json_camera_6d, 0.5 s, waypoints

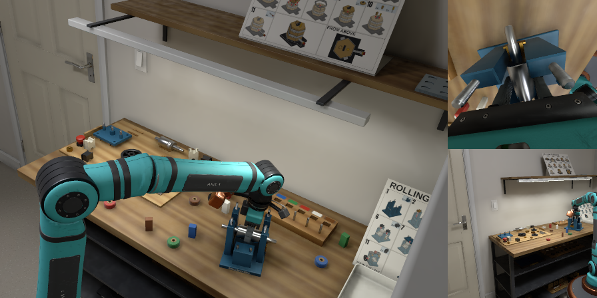R 80 268 1349, -18 82 54, -22 50 -84, 41. Base. Camera 1014, 9 -84 -53
{"arm": {"position": [0.080, 0.268, 1.349], "rotation": [0.957, 0.276, -0.091, -0.224, 0.501, -0.836], "gripper": 0.041}, "base": [0.000, 0.000, 0.000]}

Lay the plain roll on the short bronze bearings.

{"arm": {"position": [0.076, 0.275, 1.354], "rotation": [0.970, 0.198, -0.143, -0.225, 0.502, -0.835], "gripper": 0.031}, "base": [0.000, 0.000, 0.000]}
